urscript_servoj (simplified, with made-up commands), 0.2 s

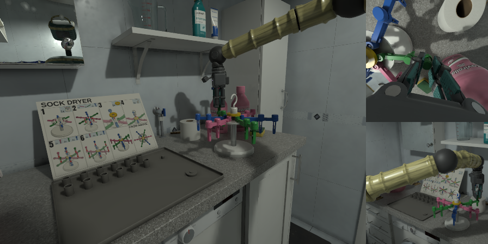R joints 118 49 45 73 114 75 -32, 859 -527 192, 0 -1 -100, 72 -69 1, 20. Torso joints 753. Base. Camera 326 224 307, 71 -67 -22, -69 -72 -5
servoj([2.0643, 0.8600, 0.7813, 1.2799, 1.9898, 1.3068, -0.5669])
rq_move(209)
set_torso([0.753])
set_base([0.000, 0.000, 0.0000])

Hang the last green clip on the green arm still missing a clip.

servoj([2.0502, 0.8635, 0.7789, 1.2843, 1.9840, 1.2870, -0.5650])
rq_move(255)
set_base([0.000, 0.000, -0.0001])
